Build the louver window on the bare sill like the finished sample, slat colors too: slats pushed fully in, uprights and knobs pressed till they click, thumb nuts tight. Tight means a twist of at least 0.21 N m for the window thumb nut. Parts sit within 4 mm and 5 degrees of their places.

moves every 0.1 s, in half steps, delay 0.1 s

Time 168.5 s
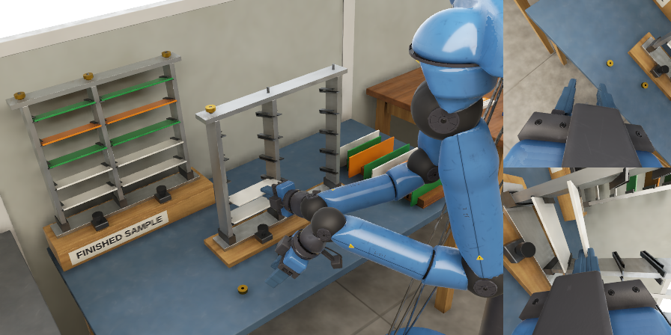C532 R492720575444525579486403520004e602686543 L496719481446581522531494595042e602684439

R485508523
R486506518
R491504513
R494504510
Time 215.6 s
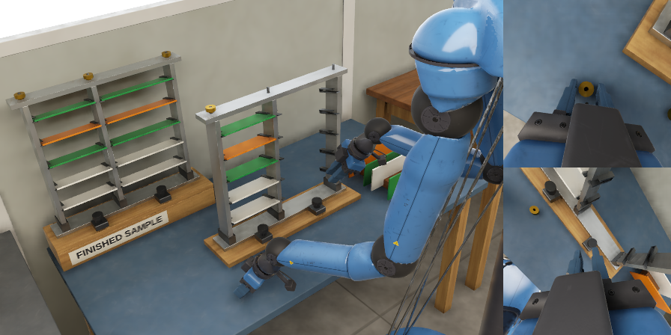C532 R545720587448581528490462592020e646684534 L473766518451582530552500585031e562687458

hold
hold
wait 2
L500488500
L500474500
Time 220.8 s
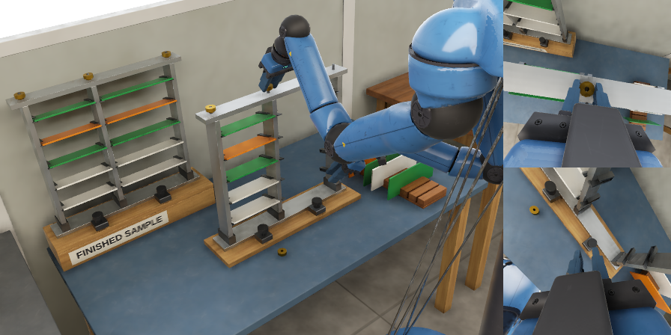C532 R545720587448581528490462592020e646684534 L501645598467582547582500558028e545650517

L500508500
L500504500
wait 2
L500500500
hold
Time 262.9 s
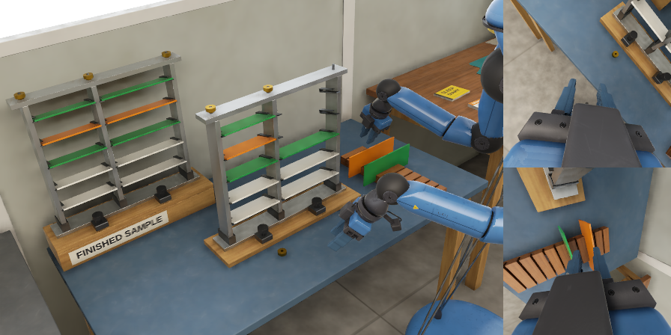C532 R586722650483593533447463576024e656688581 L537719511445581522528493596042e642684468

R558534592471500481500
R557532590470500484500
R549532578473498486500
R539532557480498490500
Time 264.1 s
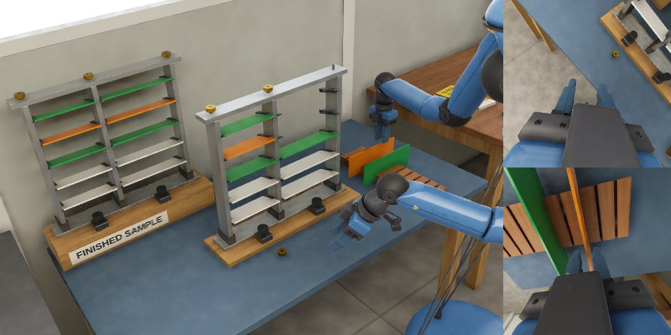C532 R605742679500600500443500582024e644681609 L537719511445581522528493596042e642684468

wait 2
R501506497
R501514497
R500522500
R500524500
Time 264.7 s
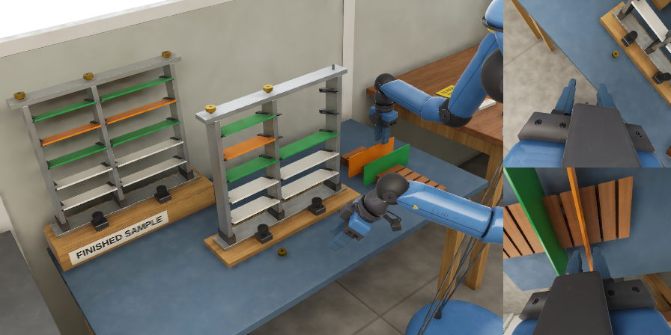C532 R605743679500600500443500582024e644681608 L537719511445581522528493596042e642684468

R500522500
R500518500
R500510500
R500504500
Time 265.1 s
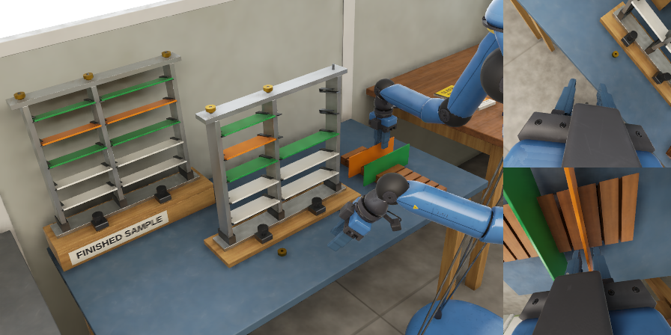C532 R605748679500600500443500582024e644681609 L537719511445581522528493596042e642684468

hold
hold
R500500500500498500476
hold
hold
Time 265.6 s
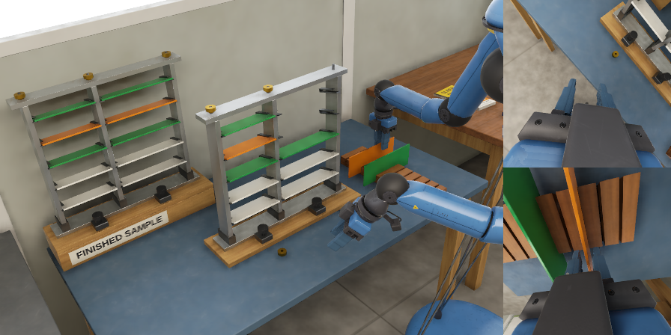C532 R605749679500600500442500582024e644681609 L537719511445581522528493596042e642684468

hold
hold
hold
hold
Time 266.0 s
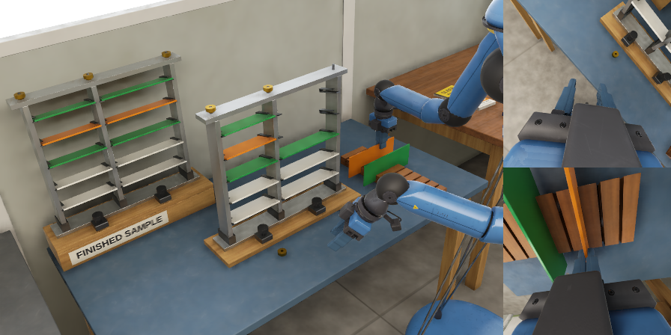C532 R605749679500600500442500581005e644681609 L537719511445581522528493596042e642684468

hold
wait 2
R499488498
R501472497
R502448499
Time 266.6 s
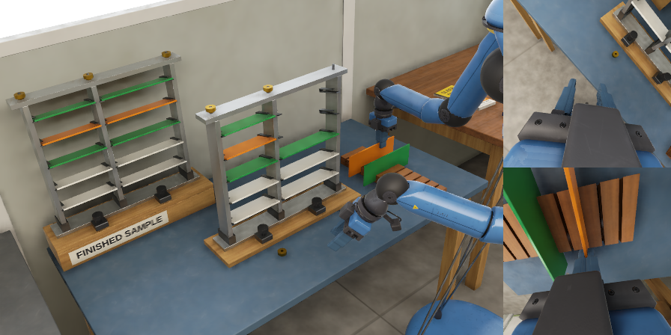C532 R605747679500600500442500581004e644681609 L537719511445581522528493596042e642684468

R500430496
R498424479504502503500
R499424456511504504500
R501426433518510505500
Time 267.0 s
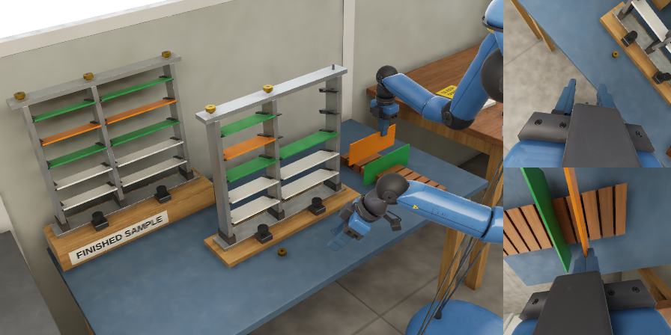C532 R605732675499600503443497582004e645682606 L537719511445581522528493596042e642684468

R502428414525516506500
R503432405529518504500
R500434404529520504500
R497438403529520506500
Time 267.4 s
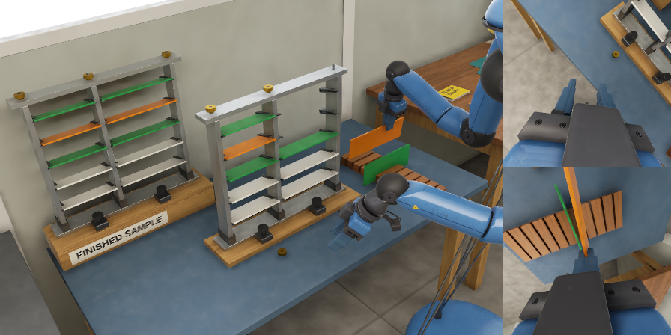C532 R605716656497597523453478586004e653687587 L537719511445581522528493596042e642684468

R496440402529518506500
R496444402530512507500
R494448402531506509500
R490452411531500509500
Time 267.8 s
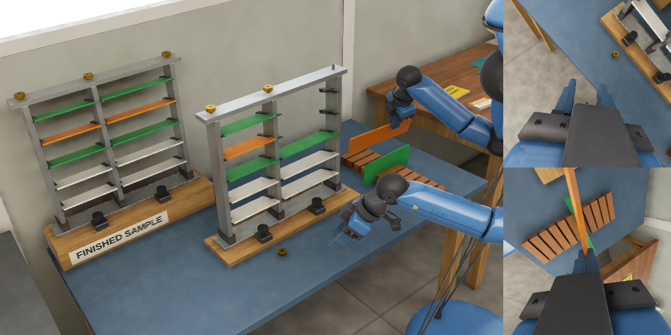C532 R604703635497589546464456582004e666688573 L537719511445581522528493596042e642684468

R485456418530494512500
R475458426532488515500
R462456432533482517500
R441456433532476520500
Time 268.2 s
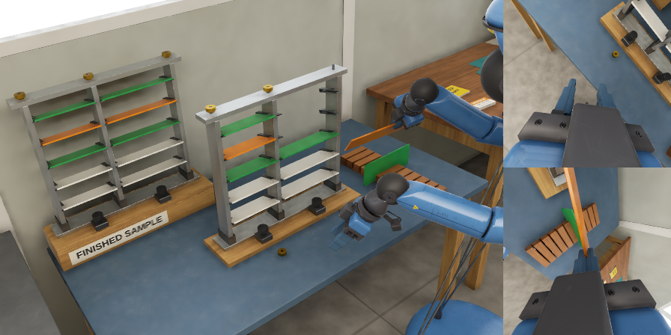C532 R600693617485574566465434566004e679687575 L537719511445581522528493596042e642684468

R422454436534474524500
R403454443533476526500
R389454452531478527500
R387454460528480529500
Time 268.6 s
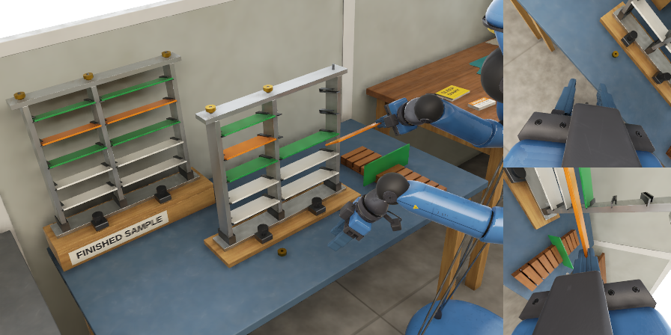C532 R582683604462551577469414541004e675687581 L537719511445581522528493596042e642684468

R390456467523482529500
R408470476517482525500
R428484484511482522500
R451498504506486513500
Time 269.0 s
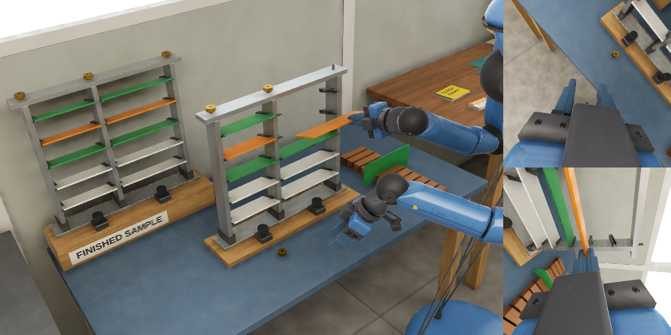C532 R562676598446532578481405525004e663688577 L537719511445581522528493596042e642684468

R466508521503494505500
R480508519
R492504511
R497500504
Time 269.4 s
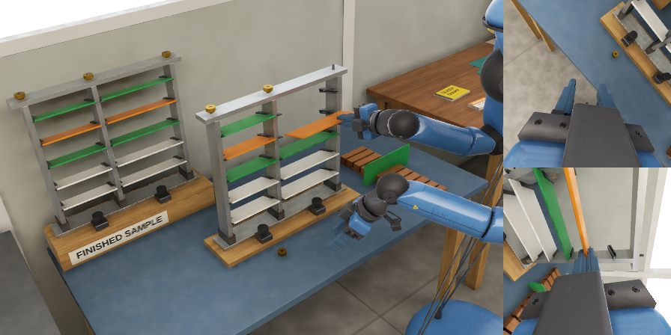C532 R554677601439526575486404522004e662688577 L537719511445581522528493596042e642684468

hold
hold
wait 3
R498500501
R496502502501500502500
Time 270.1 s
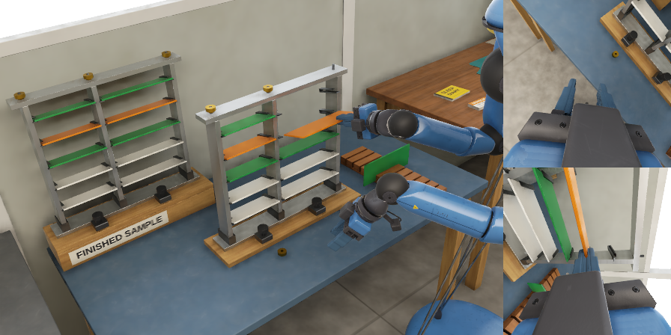C532 R553677601439526575485404522004e662688577 L537719511445581522528493596042e642684468

R495504507
R492506511
R492504511
R494502510
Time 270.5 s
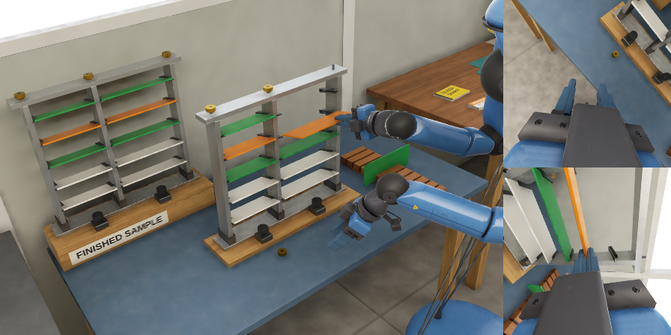C532 R552678602439526575486403522004e661688577 L537719511445581522528493596042e642684468

R496504511
R497504513
R494504514
R489506514
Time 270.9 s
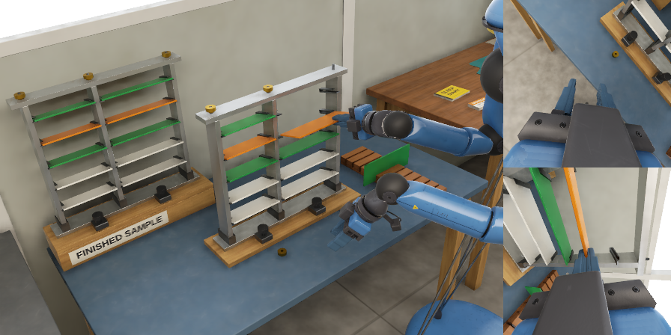C532 R551679605439526575486403522004e661688577 L537719511445581522528493596042e642684468

R486508516502504499500
R481508520502506499500
R477508525502506499500
R477508525502506499500
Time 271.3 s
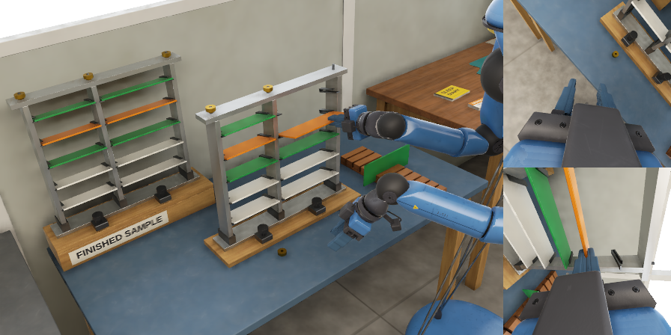C532 R547681609441526577486403521004e658688576 L537719511445581522528493596042e642684468

R479508526
R481508525500502500500
R486506520
R488504517
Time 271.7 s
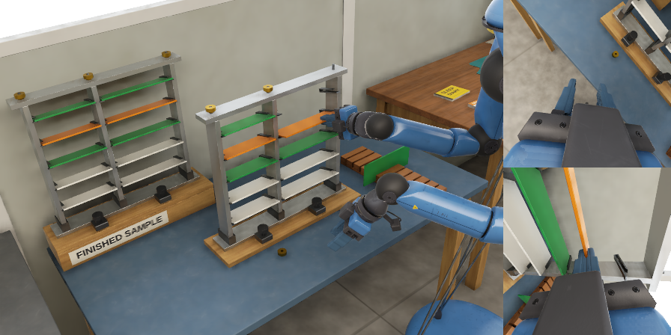C532 R542683615444525579486403521004e653688576 L537719511445581522528493596042e642684468

R491502513
R494500510
R495500504
R497500504
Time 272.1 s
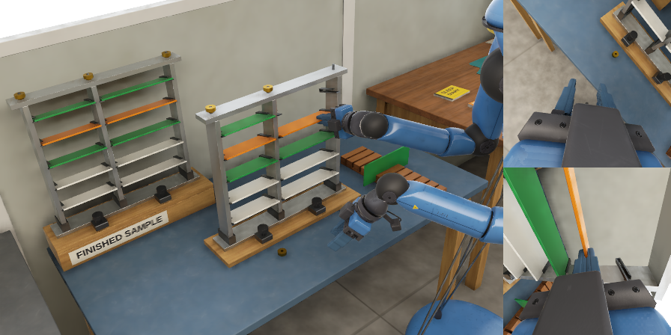C532 R540684618444526579486403521004e651688576 L537719511445581522528493596042e642684468

hold
hold
R498500501
hold
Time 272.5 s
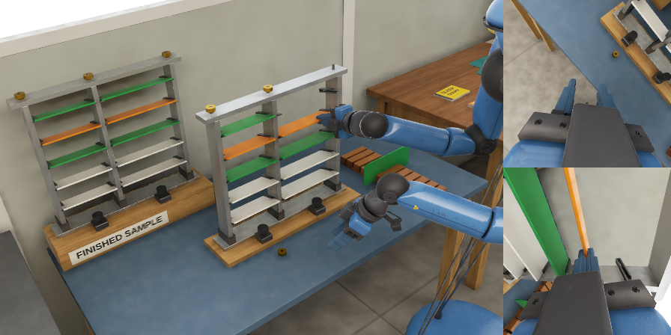C532 R540684618444526579486403521004e651688576 L537719510445581522528493596042e642684468

hold
hold
R499500503500500500516
hold
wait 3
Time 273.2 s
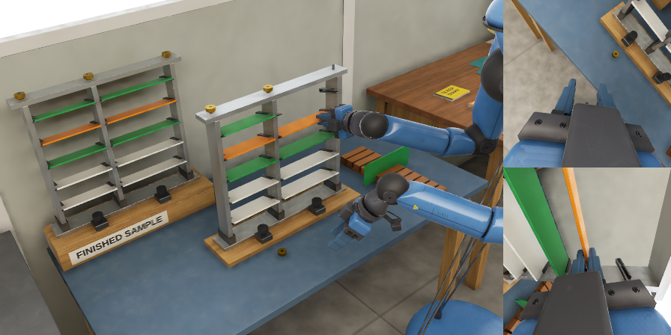C532 R540684618444526579485403521009e651688576 L537719511445581522528493596042e642684468

hold
R501500497
R505498493
R511496486
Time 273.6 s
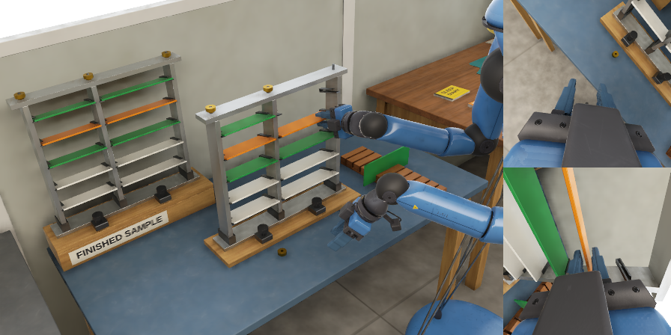C532 R540684618444525579486403521020e651688576 L537719511445581522528493596042e642684468

R519492475
R530488465499500498500
R547498477492502493500
R562512499485506487500
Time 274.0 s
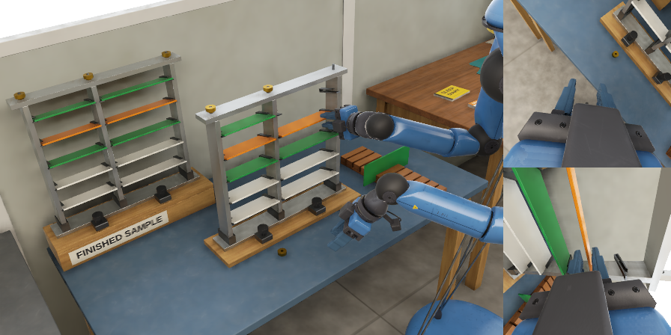C532 R544682613444526579485403521020e654688576 L537719511445581522528493596042e642684468

R574530524475510477500
R580544545466514468504
R575556561462512463500
R566562570459510462500
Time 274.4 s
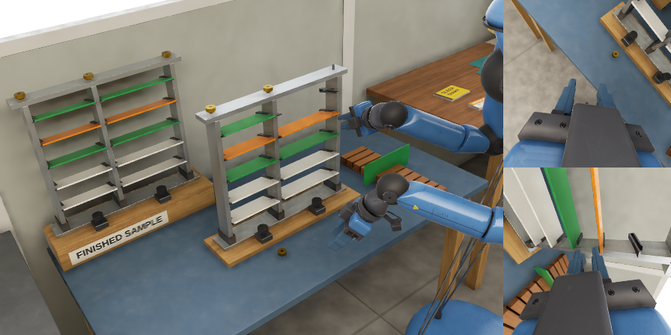C532 R560688617456549575472413540020e661688577 L537719511445581522528493596042e642684468

R564564576461508466500
R567562577463508469500
R574560573463506474500
R577558567464504477500
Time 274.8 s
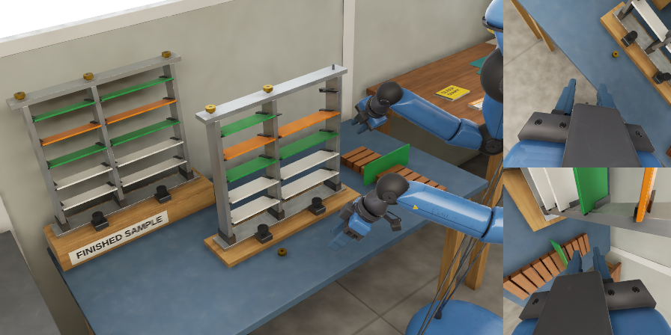C532 R575703633477578558455439565024e659688577 L537719511445581522528493596042e642684468

R583558560466502481500
R584558557468500485500
R583558560468498485500
R581558561468498485500
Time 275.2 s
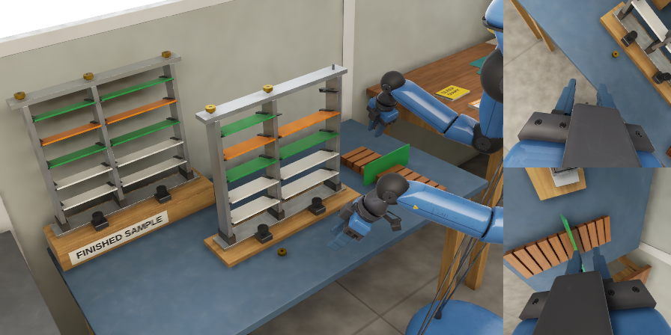C532 R593716647489593534449465578024e658688580 L537719511445581522528493596042e642684468

R577556558469496486500
R573554553468494489500
R560550540474496493500
R541546524482498495500
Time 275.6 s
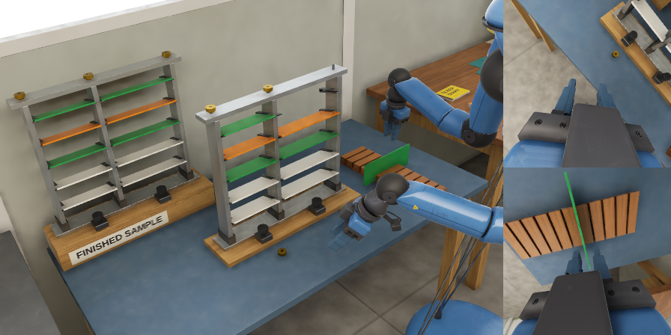C532 R609727659497599512444488582024e654687589 L537719511445581522528493596042e642684468

R522544509490498498500
R507544501
R500532500
R500514500
